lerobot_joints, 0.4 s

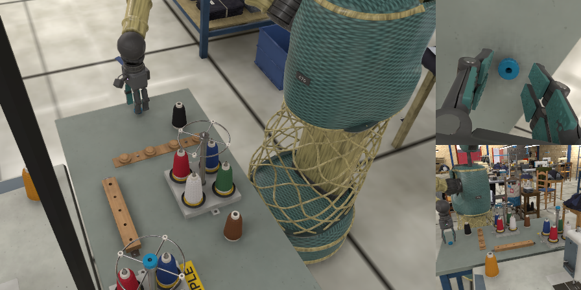R joints 129 60 38 119 -81 -67 51, 629 -355 41, 0 0 -100, -5 -100 0, 48. Torso joints 533. Base. Camera 1147 662 980, -47 -52 -71, -78 62 6
{"j1.pos": 129.2, "j2.pos": 59.9, "j3.pos": 38.0, "j4.pos": 118.6, "j5.pos": -80.9, "j6.pos": -67.1, "j7.pos": 51.1, "grip.pos": 43, "t1.pos": 532.7, "forward.pos": 0.0, "left.pos": 0.0, "turn_left.pos": 0.0}

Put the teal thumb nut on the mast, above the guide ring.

{"j1.pos": 127.7, "j2.pos": 59.3, "j3.pos": 37.1, "j4.pos": 118.4, "j5.pos": -82.2, "j6.pos": -65.0, "j7.pos": 51.6, "grip.pos": 43, "t1.pos": 532.7, "forward.pos": 0.0, "left.pos": 0.0, "turn_left.pos": 0.0}
